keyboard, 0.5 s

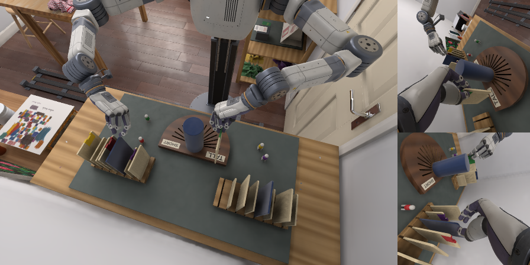R -284 592 304, -11 78 -61, 96 -7 -26, 16, tips 15 32 125, 23 62 126, 7 62 125, -10 40 67, -21 39 60. L 74 596 315, -12 91 -39, 98 4 -21, 0, tips 15 -40 125, 25 -53 126, 6 -55 125, -10 -42 56, -22 -42 51. Base. Camera 1678, -1 89 45, 100 1 0

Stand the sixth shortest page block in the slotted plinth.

L> a26 f13 w108 k1 q3
